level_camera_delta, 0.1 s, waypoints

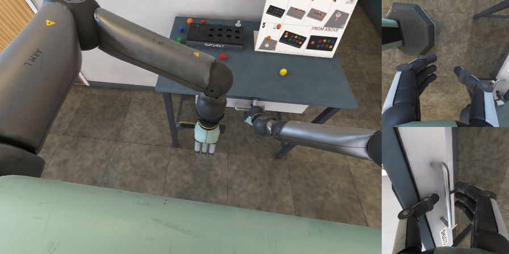R 302 746 534, 11 61 78, -8 79 -60, 31, tips 0 -22 142, 23 27 147, 0 27 147, -23 26 147. L 50 596 275, 0 100 0, 15 0 99, 35, tips 0 27 145, 23 -25 147, 0 -25 147, -23 -25 147. Base. Head 8 60. Camera 1477, 0 87 50, 100 0 0

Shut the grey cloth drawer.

R501497501498500500522t500479503i500501500m500501500r500500500 L500500500500500500501t500500500i500500500m500499500r500500500 B500500500 E500499
